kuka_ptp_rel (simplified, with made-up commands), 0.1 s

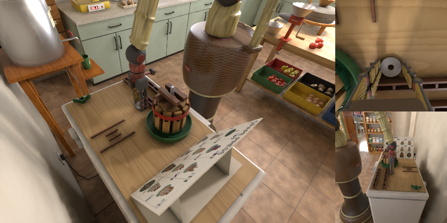R joints -10 29 48 84 0 20 -3, 541 89 34, -1 0 -100, 22 -97 0, 56. Torso joints 402. Base. Camera 746 709 674, -35 -58 -73, -89 46 6

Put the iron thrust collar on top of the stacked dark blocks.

GRIP(44.0)
